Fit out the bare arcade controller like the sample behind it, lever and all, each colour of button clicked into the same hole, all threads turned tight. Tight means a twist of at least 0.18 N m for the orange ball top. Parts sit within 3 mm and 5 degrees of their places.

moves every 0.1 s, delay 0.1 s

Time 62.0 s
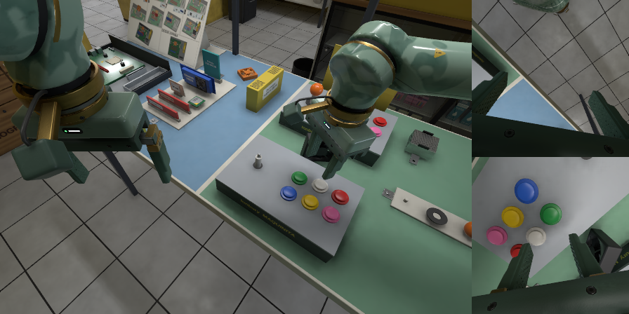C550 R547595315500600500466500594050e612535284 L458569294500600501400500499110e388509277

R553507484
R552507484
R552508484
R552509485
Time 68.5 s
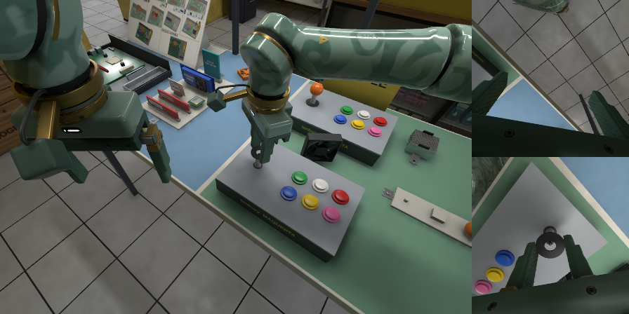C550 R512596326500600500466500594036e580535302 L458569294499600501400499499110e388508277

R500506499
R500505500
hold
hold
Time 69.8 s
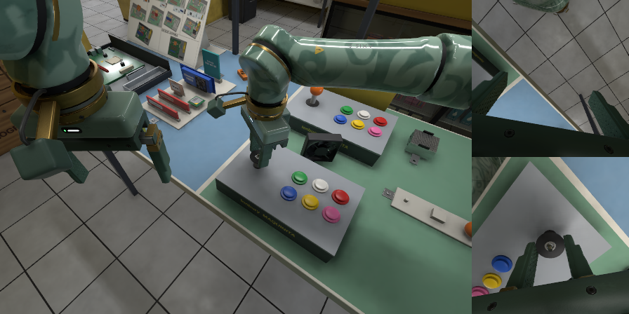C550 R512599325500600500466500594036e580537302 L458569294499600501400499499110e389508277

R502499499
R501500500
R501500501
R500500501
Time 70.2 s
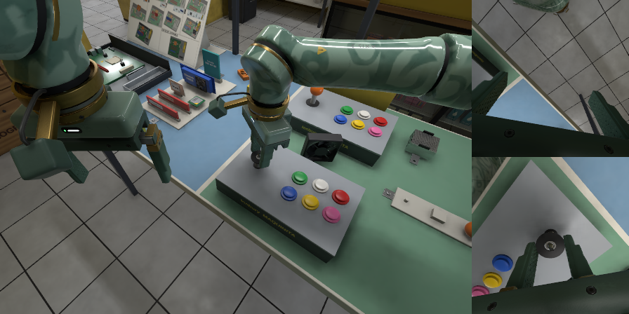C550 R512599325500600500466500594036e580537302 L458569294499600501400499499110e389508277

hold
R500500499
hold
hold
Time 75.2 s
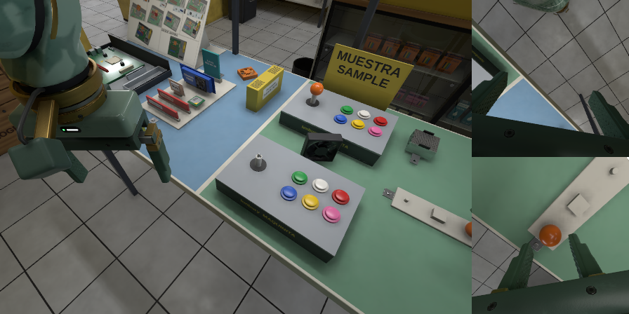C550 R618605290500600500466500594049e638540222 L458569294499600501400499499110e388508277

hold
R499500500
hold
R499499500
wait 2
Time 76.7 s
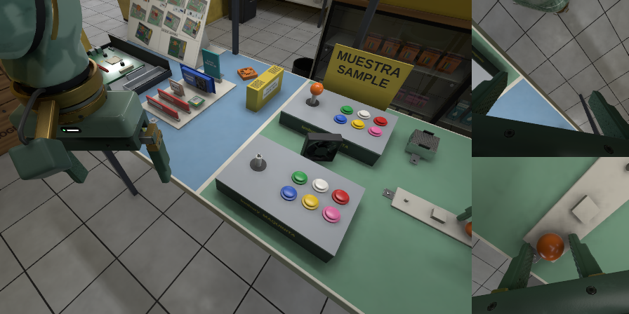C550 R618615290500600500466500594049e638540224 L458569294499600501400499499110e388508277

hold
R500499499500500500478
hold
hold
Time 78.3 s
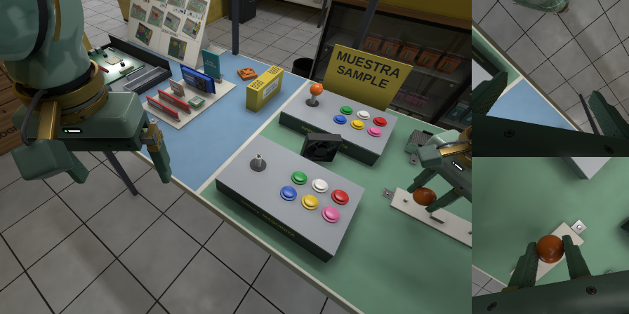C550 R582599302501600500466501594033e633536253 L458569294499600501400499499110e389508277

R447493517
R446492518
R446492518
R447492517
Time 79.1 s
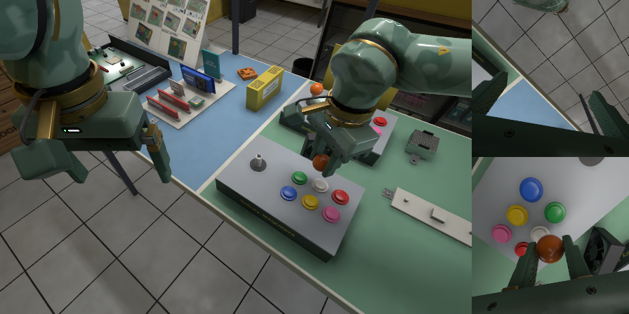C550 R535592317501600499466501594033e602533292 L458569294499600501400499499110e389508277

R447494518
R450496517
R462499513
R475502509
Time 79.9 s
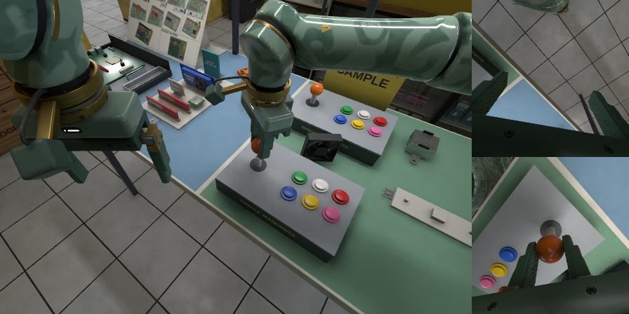C550 R512591325500600500466500594033e580532302 L458569294499600501400499499110e388508277

hold
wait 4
R501503500
R501506501
R501507501
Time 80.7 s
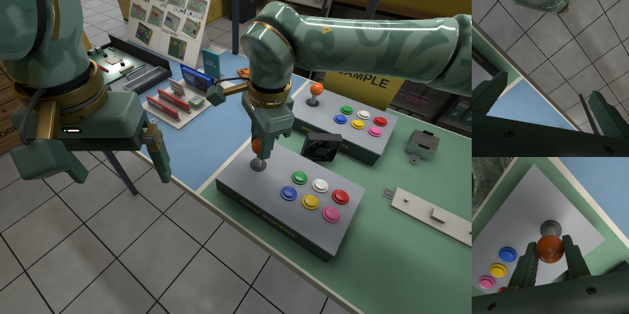C550 R512593325500600500466500594033e580533302 L458569294499600501400499499110e389508277

R500506500
hold
hold
hold
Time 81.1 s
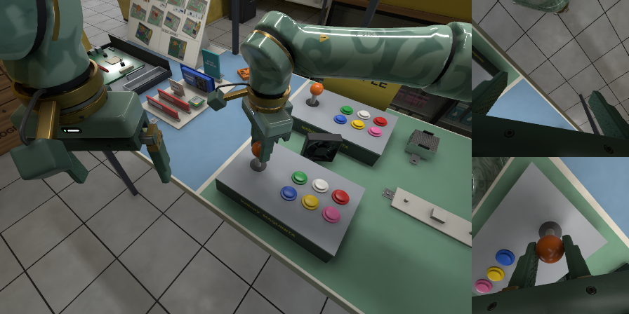C550 R512595326500600500466500594033e580534302 L458569294499600501400499499110e389508277

hold
R500502499500500500505
R500504499500504500500
R500503500500522500500
R500501500500542500500
R500500500500553501500
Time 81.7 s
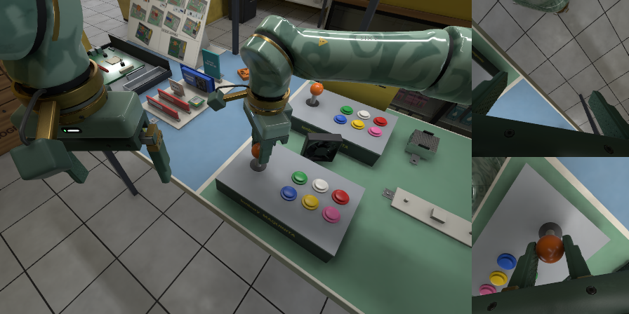C550 R512596325500600500488500599033e580536302 L458569294499600501400499499110e388508277

R500500500500554501500e500515500
R500500500500554500500
R501500501500554500500
R501500501500554501500
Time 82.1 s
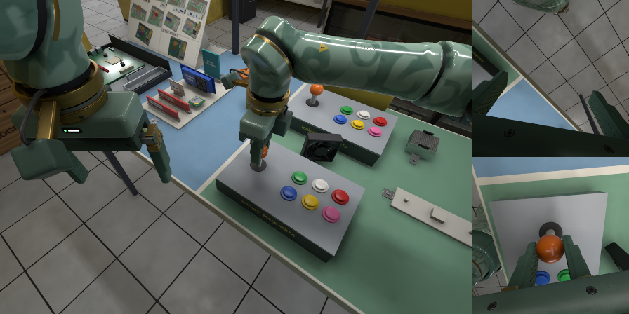C550 R512596325500600500564500577033e580542302 L458569294499600501400499499110e389508277

R501500501500554501500
R501500501500554501500e499516499
R501499501500554500500
R501499501500554500500
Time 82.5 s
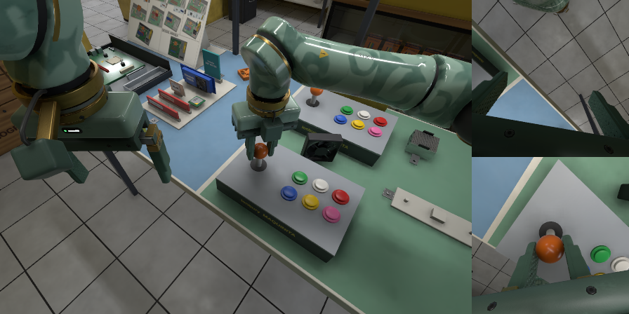C550 R512596325500600500600500506033e580548301 L458569294500600501400500499110e389508277

R502499501500554501500
R502499501500553501500e499508499
R502499501500554500500e500502499
R502499501500555500500e501499500
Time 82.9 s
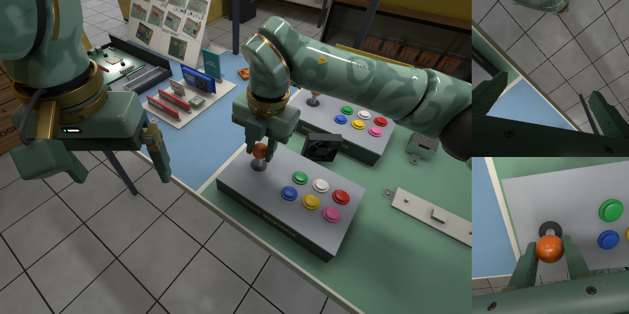C550 R512596325500600500573500432033e579552301 L458569294500600501400500499110e389508277

R503499501500554500500
R503499501500554500500e501501500
R503499500500546500511e502496500
R503499500500508500500
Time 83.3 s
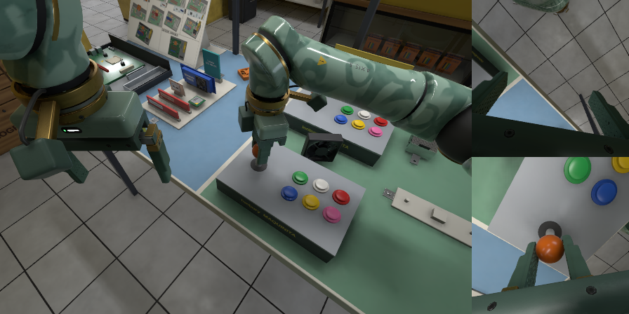C550 R512596325500600500502500400033e579552301 L458569294500600501400500499110e389508277

R503499500500467499500
R501500499500449499500
R499499499500445500500
R499499500500445500500
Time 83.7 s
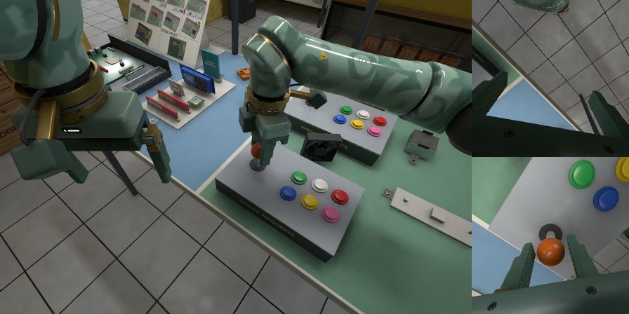C550 R512596326500600500546500411044e580546301 L458569294499600501400499499110e389508277

R500499500501445500500
R500499499501445500500
R500499499500445500500
R500499499500445499500
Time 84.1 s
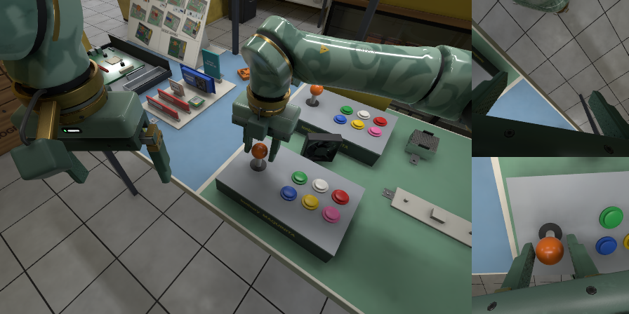C550 R512596326500600500597500475044e580540302 L458569294499600501400499499110e388508277

R500499500501445500500
R500500500500445500500
R501500499500445500500
R500499499501445500500
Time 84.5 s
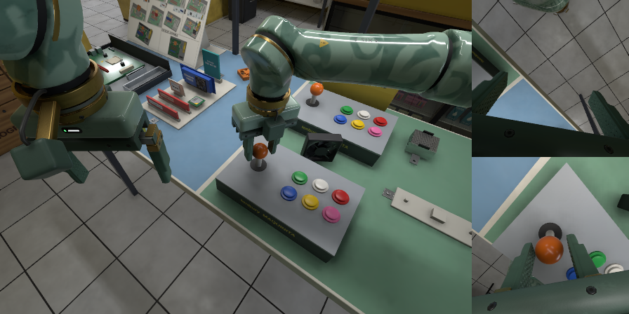C550 R512596326500600500583500555044e580534302 L458569294499600501400499499110e388508277

R500499500501446500500
R500499500500446500500
R500499499500445499500
R500499499500445499500
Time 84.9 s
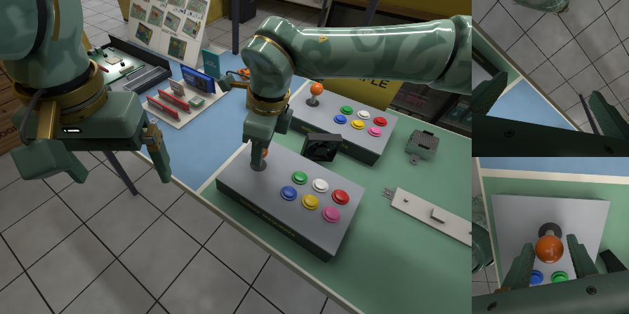C550 R512596326500600500515500599044e579530301 L458569294499600501400499499110e389508277

R499499499500445500500
R500500500500445500500e501496499
R500500500500445500500
R500500500500445500500
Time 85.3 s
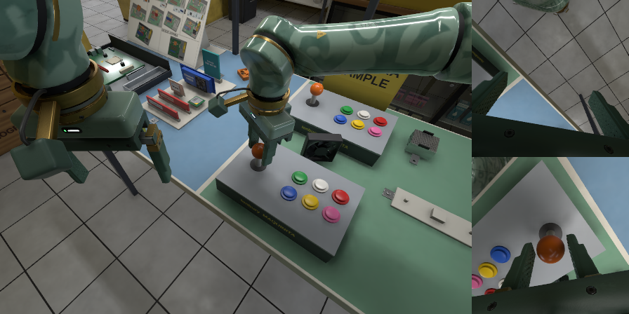C550 R512596326500600500437500578044e579527301 L458569294499600501400499499110e389508277

R500499499501445500500
R500499499501445500500
R500499499500448499500
R500500500500468499500
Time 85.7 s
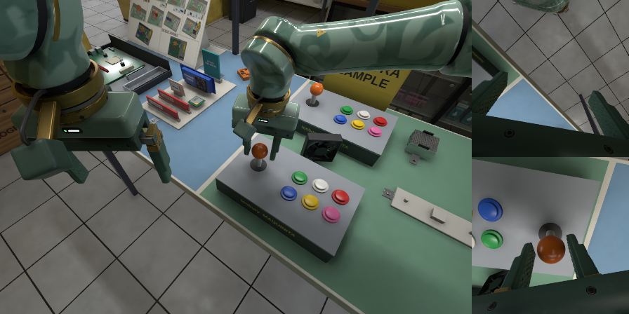C550 R512596326500600500400500506044e578523301 L458569294499600501400499499110e388508277

R500499500500489500500
hold
hold
R500500499500523500485
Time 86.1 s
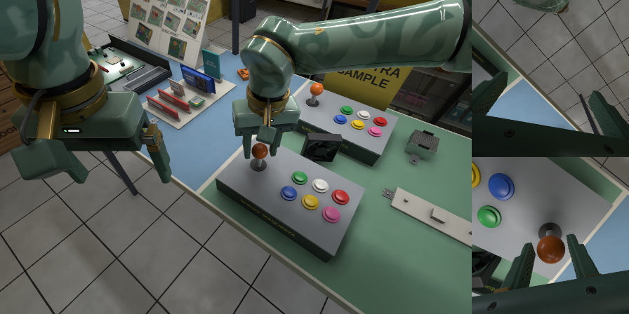C550 R512596326500600500401500487044e578523301 L458569294499600501400499499110e388508277

R500500500500546500500
R501500500500554500500
R501500500500554501500
R501500500500554501495
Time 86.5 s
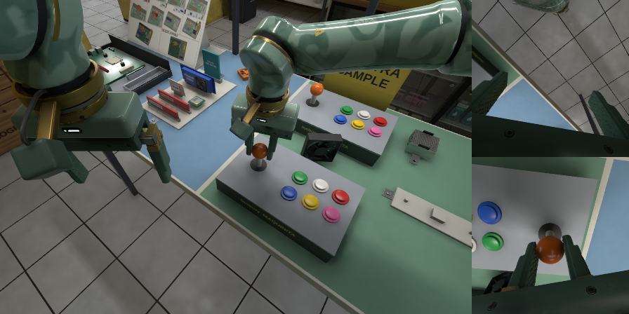C550 R512596326500600500413500549033e578525301 L458569294499600501400499499110e389508277

R501500500500554500500
R501500500500554500500
R501499500500555501500e503513501
R501499500500555501500
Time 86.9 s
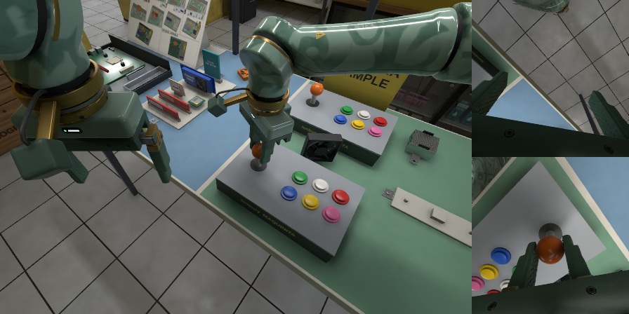C550 R512596326500600500476500597033e579529302 L458569294499600501400500499110e389508277

R501499500500554501500
R501499500500554500500
R501499500500555500500
R501499500500554501500
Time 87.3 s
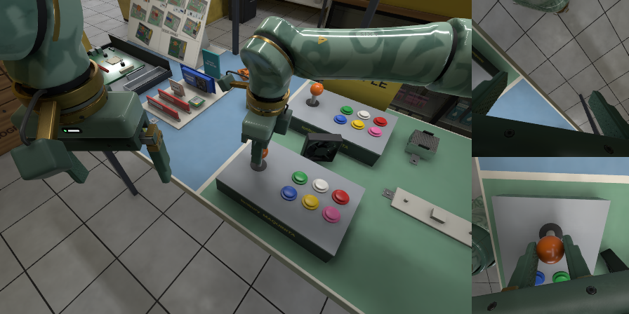C550 R512596326500600500555500583033e580534302 L458569294500600501400500499110e389508277

R501499500499554501500
R501499500499554501500
R501499500499555501500
R501499500500555501500
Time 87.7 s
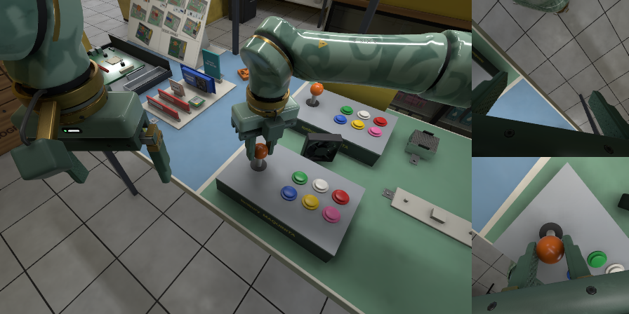C550 R512596326500600500599500517033e580538302 L458569294500600501400500499110e389508277

R501499500500554500500
R501499500500554501500
R501499500500554501500e501516499
R502499500500554500500
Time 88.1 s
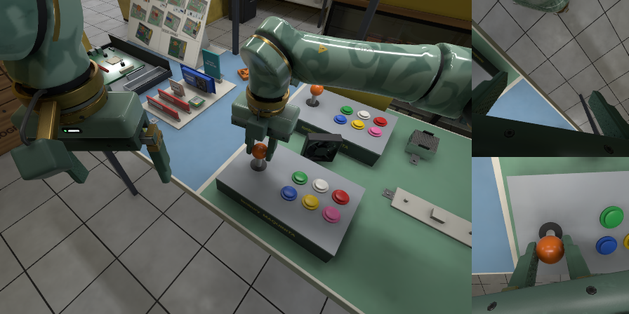C550 R512596326500600500579500439033e580544302 L458569294500600501400500499110e389508277

R501499500500554501500
R501499500500554501500
R501499500500547500511
R501499500500508500500
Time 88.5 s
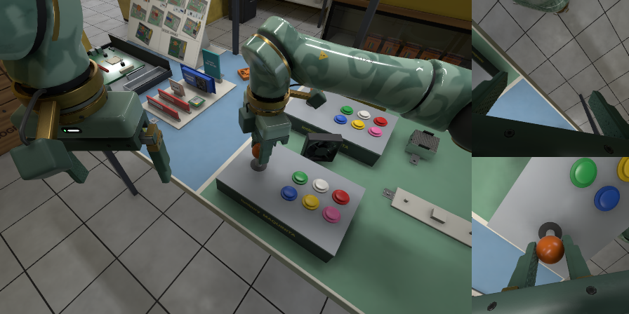C550 R512596326500600500511500401038e580549301 L458569294500600501400500499110e389508277

R500500499500467500500
R500500499500448500500
R500499499500445500500
R500499499500445500500
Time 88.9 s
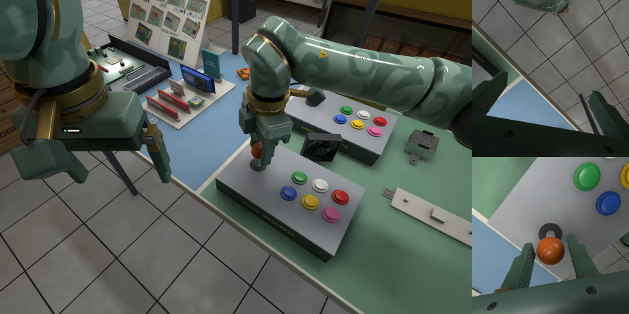C550 R512596326500600500554500416044e580544302 L458569294499600501400499499110e389508277

R500499500501445500500
R500499500501445500500
R500499499500445500500e500491500
R500499499500445500500
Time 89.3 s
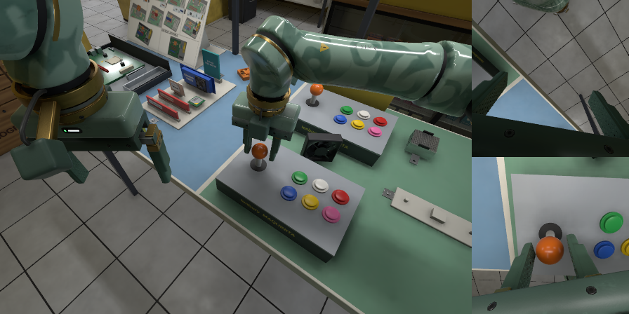C550 R512596326500600500599500484044e580539302 L458569294499600501400499499110e389508277

R500500499501446500500
R500499500501445500500
R500499500500445499500
R500499499500445499500
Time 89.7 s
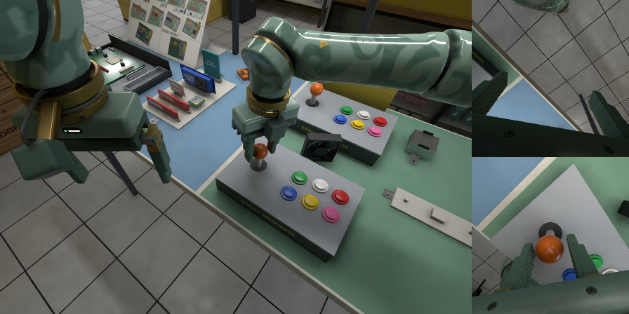C550 R512596326500600500578500562044e580534302 L458569294499600501400499499110e389509277

R500500499500445500500
R500500499500445500500
R500499500501445500500
R500499500500445500500
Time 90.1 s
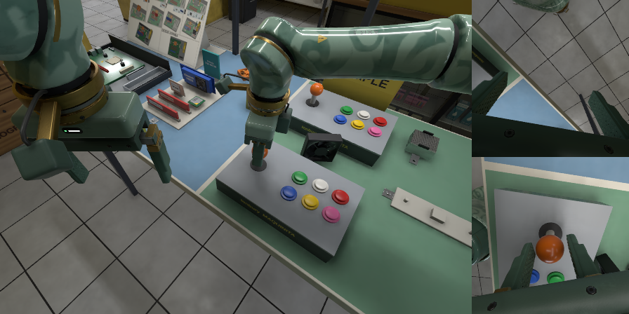C550 R512596326500600500506500600044e579529301 L458569294499600501400499499110e388509277

R500499499500445500500
R499499499500445500500
R500499500500445500500
R500500500500445500500
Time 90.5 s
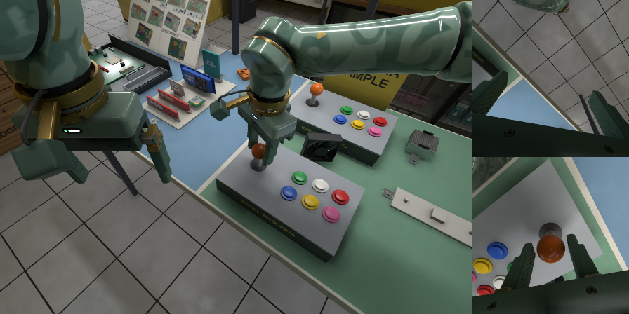C550 R512596326500600500430500572044e578525301 L458569294499600501400499499110e388508277

R500500500501445500500
R500499499501445499500
R500499499500449499500
R500499500500468500500
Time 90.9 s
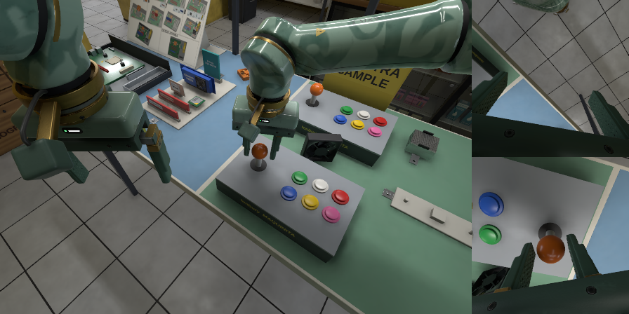C550 R512596326500600500400500497044e577522301 L458569294499600501400499499110e388508277

R500500499500489500500
hold
hold
R500499500500523500485
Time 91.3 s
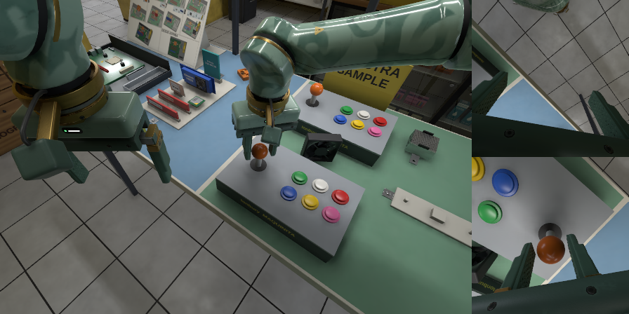C550 R512596326500600500402500478044e577522301 L458569294499600501400499499110e389509277

R500499500500547500500e503509501
R500500500500555501500
R501500500500555501500
R501499499500554500500
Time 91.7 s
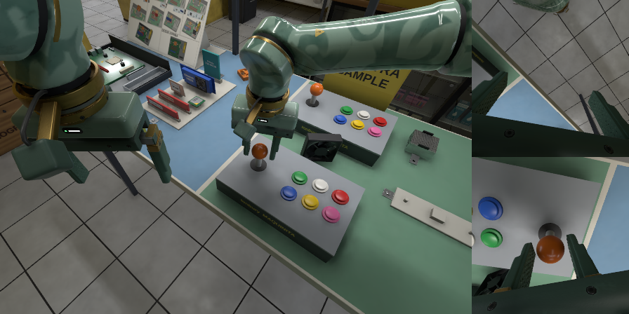C550 R512596326500600500410500543044e579526301 L458569294499600501400499499110e388509277

R500499499500555500500
R500499499500555501500
R500499499499554501500
R500499499499555500494
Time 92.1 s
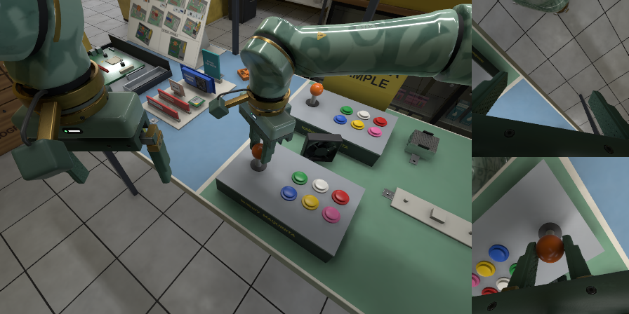C550 R512596326500600500471500596033e579529301 L458569294499600501400499499110e388509277

R500499499500555500500
R500499500500555500500
R500499500500555501500
R500499500500555501500
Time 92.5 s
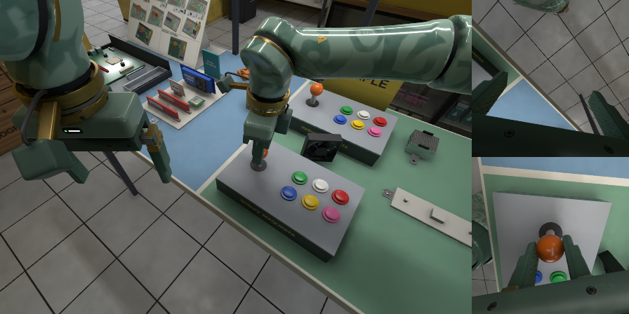C550 R512596326500600500551500586033e580533302 L458569294499600501400499499110e389509277

R500499500500555501500
R500499500500555501500e502514500
R500499500499555501500
R501499501499555501500
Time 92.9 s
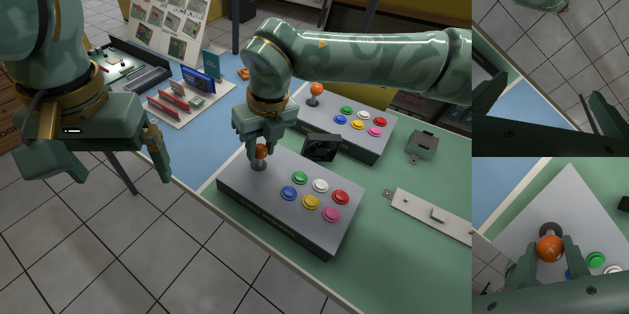C550 R512596325500600500598500520033e580538302 L458569294499600501400499499110e389509277

R501499501500555501500
R501499501500555500500
R501499501500555500500
R502499501500555500500
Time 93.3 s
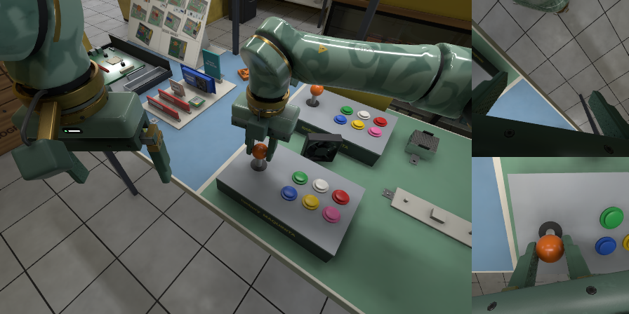C550 R512596325500600500581500441033e580543302 L458569294500600501400500499110e389509277

R502499500500555500500
R502499500500555500500
R502499500500547500511e499515499
R502499500500509500500
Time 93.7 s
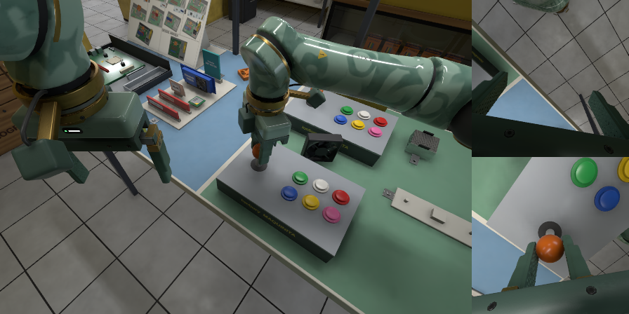C550 R512596326500600500512500401036e580549301 L458569294500600501400500499110e389509277

R501500499500467500500
R500500499501448500500
R499499499500445500500
R500499499500445500500
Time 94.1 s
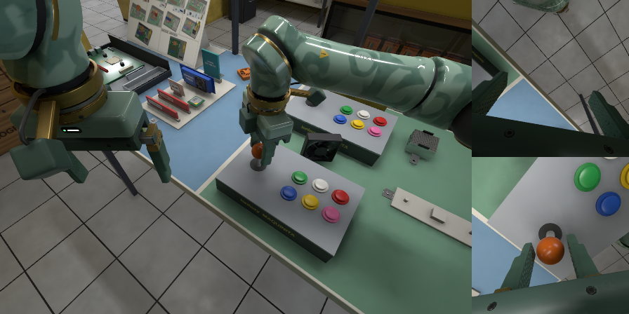C550 R512596326500600500554500416044e580544302 L458569294499600501400499499110e389508277

R500499499501445500500
R500499499501445500500
R500499500500445499500
R500500500500445499500
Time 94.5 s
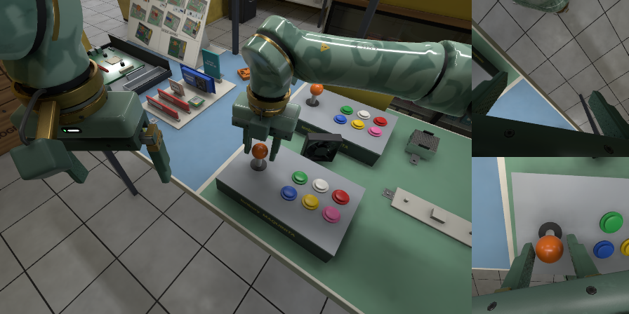C550 R512596325500600500599500484044e580538302 L458569294499600501400499499110e388508277

R500500499500445500500
R500499499500445500500
R500499500500445500500
R500499500500445500500
